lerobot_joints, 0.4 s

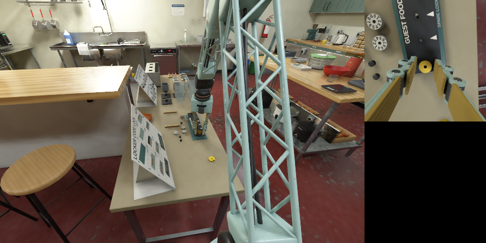R joints 27 34 114 -1 32 13, 645 -320 59, 0 -1 -100, -63 -77 0, 37. Torso joints 34. Base. Head -31 36. Camera 55 165 680, 69 -41 -59, -51 -86 0
{"j1.pos": 27.3, "j2.pos": 34.5, "j3.pos": 113.6, "j4.pos": -0.7, "j5.pos": 31.6, "j6.pos": 12.6, "grip.pos": 21, "t1.pos": 34.3, "forward.pos": 0.0, "left.pos": 0.0, "turn_left.pos": 0.0, "pan.pos": -30.8, "tilt.pos": 36.0}

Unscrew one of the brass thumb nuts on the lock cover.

{"j1.pos": 27.2, "j2.pos": 34.5, "j3.pos": 113.4, "j4.pos": -0.9, "j5.pos": 32.0, "j6.pos": 50.2, "grip.pos": 21, "t1.pos": 34.3, "forward.pos": -0.1, "left.pos": -0.1, "turn_left.pos": 0.0, "pan.pos": -30.8, "tilt.pos": 36.0}
